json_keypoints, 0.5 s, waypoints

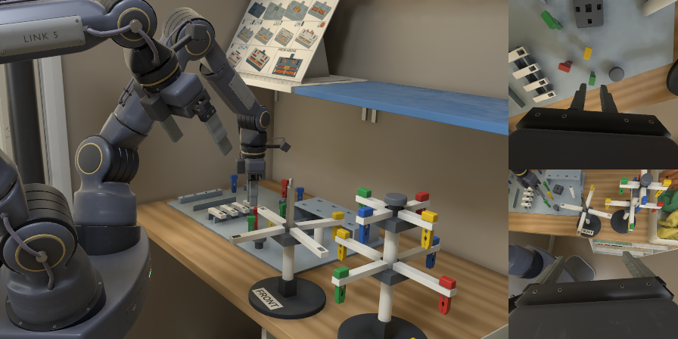R 308 -134 405, 38 41 -83, 73 -68 0, 110. L 389 396 121, -1 -1 -100, 19 -98 0, 26. Base. Camera 405 -973 597, -1 96 -28, 100 1 2
{"right": {"points": [262.4, -182.5, 505.0, 260.1, -89.4, 405.3, 355.0, -178.3, 404.8]}, "left": {"points": [389.5, 396.4, 240.9, 393.1, 373.3, 121.0, 384.3, 418.2, 120.8]}, "base": [0.0, 0.0, 0.000]}

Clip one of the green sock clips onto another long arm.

{"right": {"points": [262.4, -182.6, 505.0, 260.2, -89.4, 405.2, 355.0, -178.4, 404.8]}, "left": {"points": [388.6, 397.2, 195.1, 390.1, 374.4, 75.1, 385.8, 420.0, 75.1]}, "base": [0.1, -0.1, 0.000]}
